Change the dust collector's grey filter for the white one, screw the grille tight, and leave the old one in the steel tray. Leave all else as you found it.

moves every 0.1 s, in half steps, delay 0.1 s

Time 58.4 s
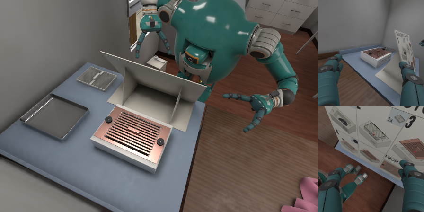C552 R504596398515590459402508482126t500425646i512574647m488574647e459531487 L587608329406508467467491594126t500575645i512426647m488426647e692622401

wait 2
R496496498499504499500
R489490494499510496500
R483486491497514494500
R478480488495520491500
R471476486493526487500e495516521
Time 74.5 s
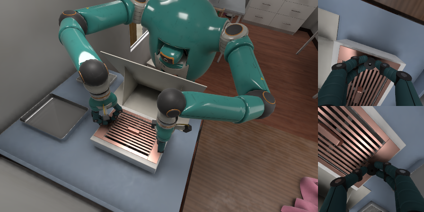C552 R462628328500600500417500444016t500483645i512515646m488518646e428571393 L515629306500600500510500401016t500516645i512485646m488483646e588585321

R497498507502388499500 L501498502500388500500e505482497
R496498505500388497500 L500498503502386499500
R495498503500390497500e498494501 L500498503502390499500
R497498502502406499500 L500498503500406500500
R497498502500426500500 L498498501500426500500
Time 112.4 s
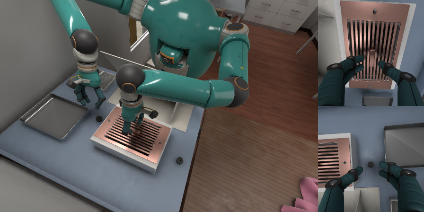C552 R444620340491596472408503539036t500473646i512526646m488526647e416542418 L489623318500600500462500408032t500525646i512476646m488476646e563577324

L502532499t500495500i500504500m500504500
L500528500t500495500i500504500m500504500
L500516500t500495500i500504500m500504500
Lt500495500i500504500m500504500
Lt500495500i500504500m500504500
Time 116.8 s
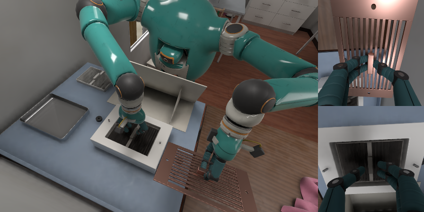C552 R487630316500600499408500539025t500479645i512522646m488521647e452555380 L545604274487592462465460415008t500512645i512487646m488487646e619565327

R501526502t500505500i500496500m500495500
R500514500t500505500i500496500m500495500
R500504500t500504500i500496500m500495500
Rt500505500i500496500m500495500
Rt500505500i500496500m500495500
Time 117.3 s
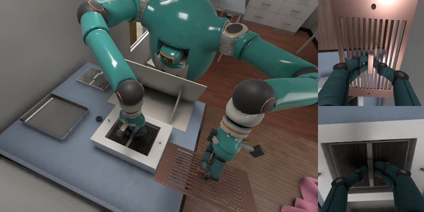C552 R487633316500600500408500539012t500485645i512516646m488513647e453557379 L545604274487592462465460415008t500512645i512487646m488487646e619565327

Rt500502500i500496500m500495500 Lt500477488i500520491m500520491
Rt500499500i500496501m500500499
Ri500495500m500500499
Ri500495500
Rt500509497i500495498m500492498
Rt500517492i500490495m500487495
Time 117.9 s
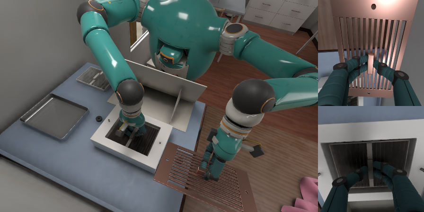C552 R487633316500600500408500539009t500485646i512511647m488512646e453557380 L544604274487592462465460415008t500512645i512487646m488487646e619565327

Rt500523488i500485492m500483493
Rt500522489
Rt500521490
hold
R500496500t500520490
R500480500
R500462500e503472505
R500448500 Le503506500
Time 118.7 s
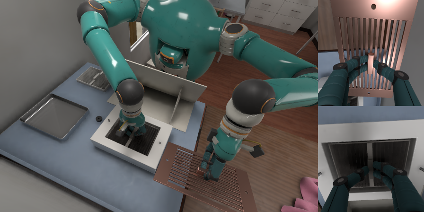C552 R487632316500600500408500539006t500488645i512511646m488511646e453556380 L545605274487592462465460415008t500512645i512487646m488487646e619565327

R496442501
R477450506
R452458512
R424478520
R398496526
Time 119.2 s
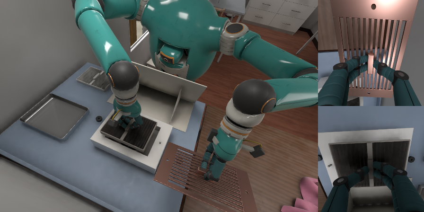C552 R482619318500600500408500539006t500488645i512511646m488511646e449548383 L545605274487592462465460415008t500512645i512487646m488487646e619565327

R382504531502498499500
R379504530
R378504533
R380504532e446500551
R379504530
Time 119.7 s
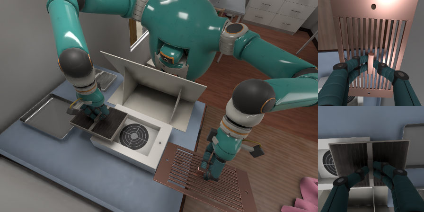C552 R448619327500600500408500538006t500488645i512511646m488511646e427549399 L545604274487592462465460415008t500512645i512487646m488487646e619565327

R381504529
R382504531
R382504531500498500500
R385506528m500483492
R397514527
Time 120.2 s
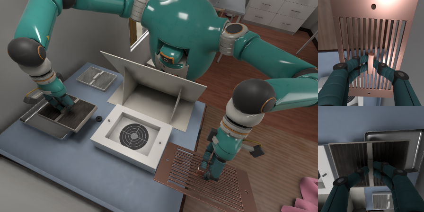C552 R418620335500600500407500538006t500488645i512511646m488511646e419552408 L544604274487591462465460415008t500512645i512487646m488487646e619565327

R425530519e488516511
R454546511
R479546505
R494538502
R500520500
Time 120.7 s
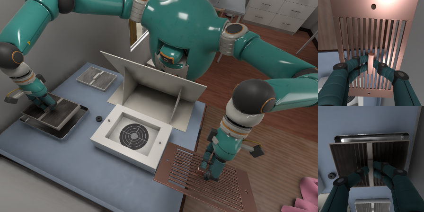C552 R400629340500600500407500537006t500488645i512511646m488511646e415557411 L545605274487592462465460415008t500512645i512487646m488487646e619565327

Lt500478489i500520490m500520490
hold
hold
R500502500
R502506499503498500500
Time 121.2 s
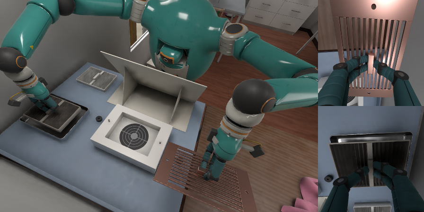C552 R400632340500600500407500538006t500488645i512511646m488511646e415559411 L545604274487592462465460415008t500512645i512487646m488487646e619565327

R502508499506498501500
R502510499
R500510500
R501510502
R501510502
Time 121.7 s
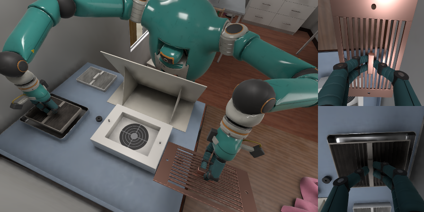C552 R400634340499600503407498537006t500488645i512511646m488511646e416560409 L545604274487592462465460415008t500512645i512487646m488487646e619565327

R500510500
R500510500
R500510500
R500510500
R500510500
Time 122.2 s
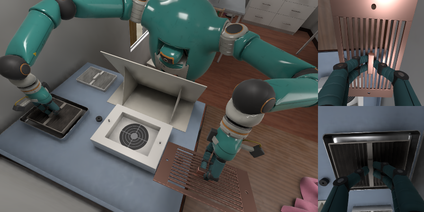C552 R400638340499600503407498537006t500488645i512511646m488511646e416562409 L544604274487592462465460415008t500512645i512487646m488487646e619565327

R500510500
R498510501
R498510501
R500508500
R500508500
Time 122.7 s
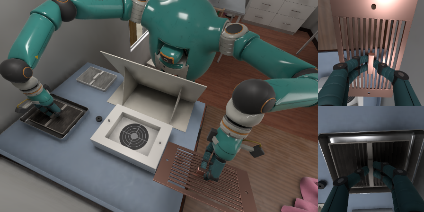C552 R400640340499600503407498537006t500488645i512511646m488511646e416563408 L544604274487592462465460415008t500512645i512487646m488487646e619565327

R500510500
R500500500
Rt500519491i500485493m500482492
hold
hold
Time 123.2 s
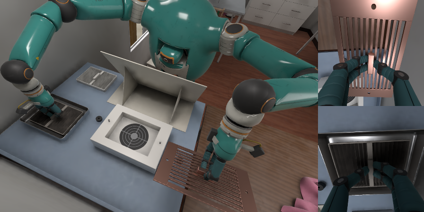C552 R400641340499600503407498537006t500488645i512511646m488511646e416564408 L545604274487592462465460415008t500512645i512487646m488487646e619565327

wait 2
R501498502t500517492i500486494m500484493
Rt500508497i500494498m500493497
Rt500499500i500501500m500501500
Rt500498500i500502500m500502500
Rt500497500i500503500m500503500
R500496500t500497500i500504500m500503500
R500480500t500490500i500509500m500509500
R498464501i500510500m500510500
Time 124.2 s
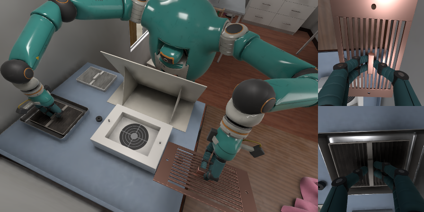C552 R400640340499600503407498537015t500483645i512515647m488515646e416563409 L544604274487592462465460415008t500512645i512487646m488487646e619565327

R500462500
R500468500m500505500
R500480500
Rt500499500
hold
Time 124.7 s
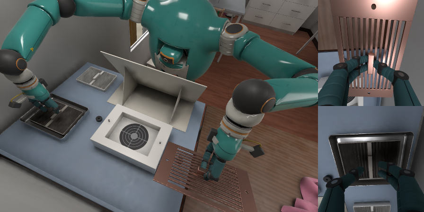C552 R400632340499600503407498537032t500475645i512524647m488524646e416559410 L545604274487592462465460415008t500512645i512487646m488487646e619565327

hold
B497502496
B488508484
B476517469
B464525455
B457530446
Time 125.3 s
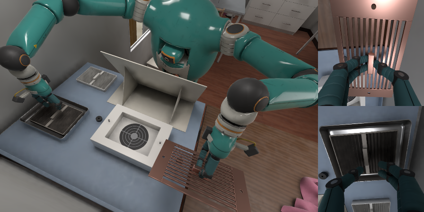C552 R400633349500600503409499541033t500474646i512524647m488524646e420560418 L541605276486592463461460417008t500512645i512487646m488487646e619565326

B456532443
B459530446
B465526453
B475519466
B487509482
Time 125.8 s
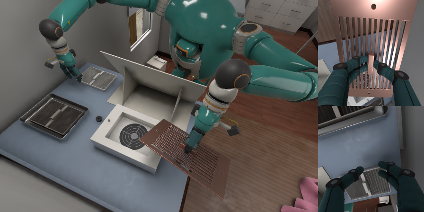C552 R410632392500600503419498559033t500474646i512524647m488524646e442560456 L533604293478592466445460427008t500512645i512487646m488487646e618565325

hold
hold
hold
hold
hold
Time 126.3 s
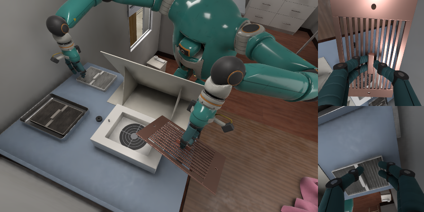C552 R411633398500600503421498561033t500474646i512524647m488524646e445560461 L531605295477592467443460428008t500512645i512487646m488487646e618565325

hold
hold
R511496506498494499500
R527490514497486500500
R544484525497480500500
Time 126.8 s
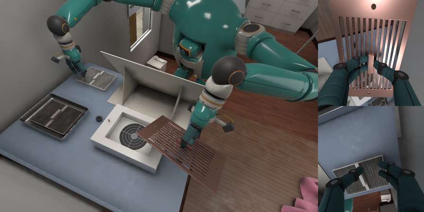C552 R412632399500600502420499560033t500474646i512524647m488524646e445559462 L532605295477592467443460428008t500512645i512487646m488487646e618565325

R558486530497476500500
R556494529497476500500
R547506524498478499500
R527518514500484497500
R511524506501490498500
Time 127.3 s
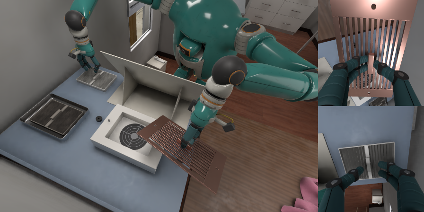C552 R426630405499600500409499542033t500474646i512524647m488524646e444554475 L532604295477592467443460428008t500512645i512487646m488487646e618565325

R503516500
hold
hold
hold
hold
R500520503t500505500i500495500m500495500
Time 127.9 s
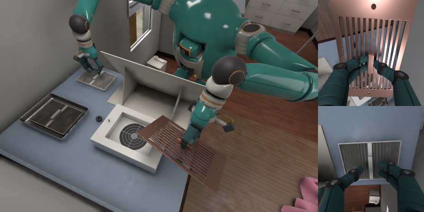C552 R427634406500600500407500538033t500474646i512524647m488524646e443556475 L532604295477592467443460428008t500512645i512487646m488487646e618565325

R502538504498500499500
R500540503t500505500i500495500
R500532500t500505500i500495500m500495500
R500520500t500505500i500495500m500495500
Rt500505500i500495500m500495500
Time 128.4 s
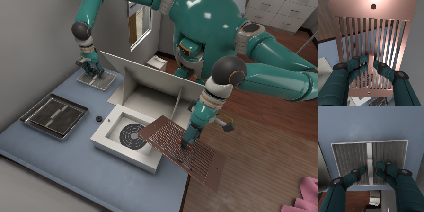C552 R427641406500600500407500537022t500480646i512519647m488519646e443559475 L532604295477592467443460428008t500512645i512487646m488487646e618565325

Rt500505500i500495500m500495500
Rt500505500i500495500m500495500
Rt500505500i500495500m500495500
Rt500500499i500495500m500495500
Rt500504498i500497499m500497499
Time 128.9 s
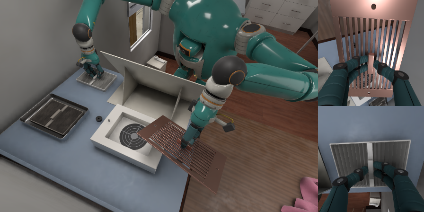C552 R427642406500600499407500538010t500486646i512513647m488513647e443559474 L532604295477592467443460428008t500512645i512487646m488487646e618565325

Rt500513494i500492496m500492496
Rt500521491i500487494m500487494
Rt500522489i500486493m500486493
Ri500485493m500485493
Rt500520490
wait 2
R500482500e502488501
R500464500e503478502
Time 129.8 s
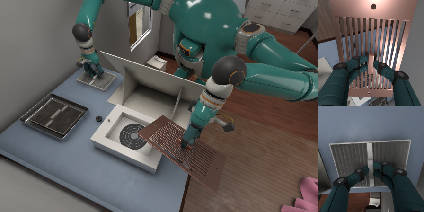C552 R427642406500600500407500538006t500488645i512511646m488511646e443560474 L532604295477592467443460428008t500512645i512487646m488487646e618565325

R499444489
R497434475
R494434447
R492438423
R507442417
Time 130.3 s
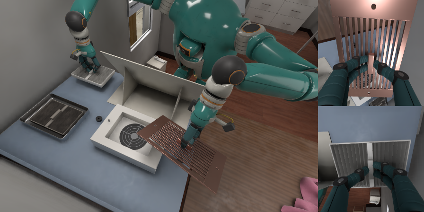C552 R426628400500600499407500538006t500488645i512511646m488511646e444554471 L532604295477592467443460428008t500512645i512487646m488487646e618565325

R523448426
R531462445
R532484466
R522508482
R510520490
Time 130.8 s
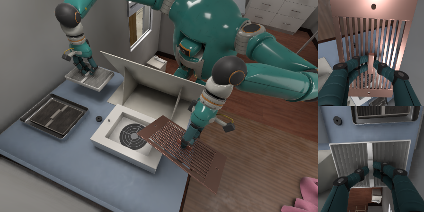C552 R432617382500600500407501538006t500488645i512511646m488511646e450552454 L532604295477592467443460428008t500512645i512487646m488487646e618565325

R501516498
hold
R502500501
R502500501
B501499501
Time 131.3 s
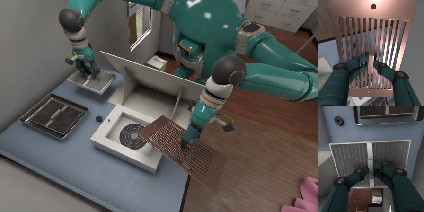C552 R433620382500600500407500538006t500488645i512511646m488511646e450553454 L532604295477592467443460428008t500512645i512487646m488487646e618565325

B508496509
B520489524
B533482540
B543477551
B549475557
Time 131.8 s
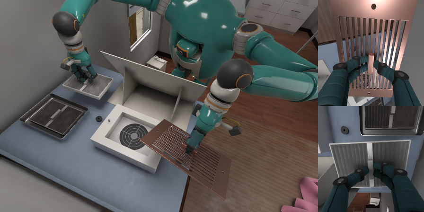C552 R430619370500600499405500531006t500488645i512511646m488511646e442553442 L535604289479591465448459425008t500512645i512487646m488487646e619565325

B549475557
B542478550
B532483539
B520490525
hold
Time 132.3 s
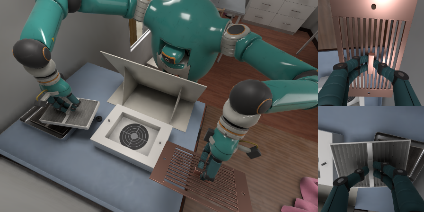C552 R425620329501600500401501511006t500488645i512511646m488511646e422553402 L544605272487592462464460416008t500512645i512487646m488487646e619565325

hold
hold
hold
hold
hold
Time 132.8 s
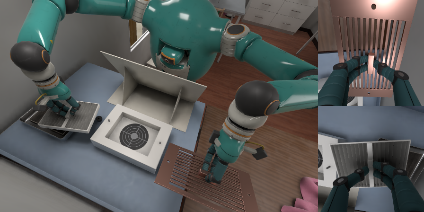C552 R426620329500600500401500511006t500488645i512511646m488511646e422553402 L545604272487592462465460416008t500512645i512487646m488487646e620565325

hold
R508480501500502500500
R520466498500506500500
R552470490500510500500
R584486484501512502500
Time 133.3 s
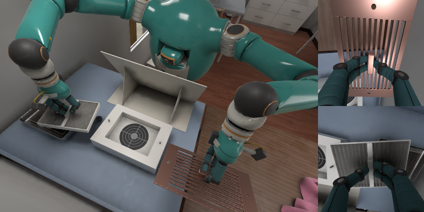C552 R428616328501600500401501513006t500488645i512511646m488511646e423551402 L545604272487592462465460415008t500512645i512487646m488487646e620565325

R609494480501512502500
R620500478500514500500
R622500478500514500500e554488456
R621500479498514501500
R622500478500514500500
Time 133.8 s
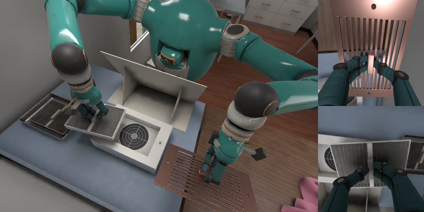C552 R456614322500600500403500525006t500488645i512511646m488511646e434549392 L545605272487592462465460415008t500512645i512487646m488487646e620565325

R617500477500514500500
R599506483500512500500
R573512489500510500500
R541524492500508500500
R519536496499506498500
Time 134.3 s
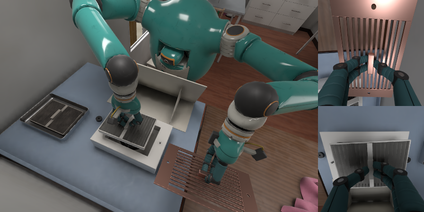C552 R485616317500600500407500536006t500488645i512511646m488511646e450549382 L545604272487592462465460415008t500512645i512487646m488487646e620566325

R504536499
R501528502
R500514500
Lt500479489i500520490m500521489
hold
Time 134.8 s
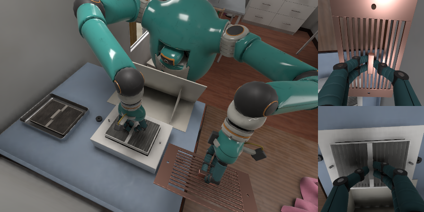C552 R487624316500600500408500539006t500488645i512511646m488511646e451553380 L545604272487592462465460415008t500512645i512487646m488487646e620566325

hold
hold
R501502502
R498506501501500502500
R498510501
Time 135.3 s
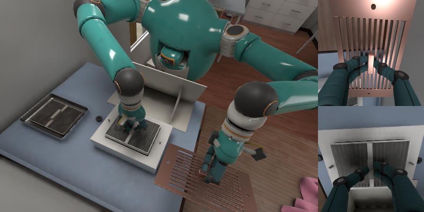C552 R487624316500600500408500539006t500488645i512511646m488511646e451553380 L545604272487592462465460415008t500512645i512487646m488487645e620566325

R500510500
R500510500
R500510500
R501510502
R501510502
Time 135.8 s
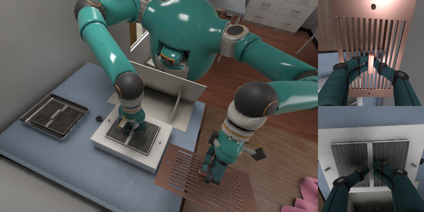C552 R487627316500600500408500539006t500488645i512511646m488511646e451555379 L545604272487592462465460415008t500512645i512487646m488487645e620566325

R500510500
R500510500
R500510500e503498500
R500512500
R500510500
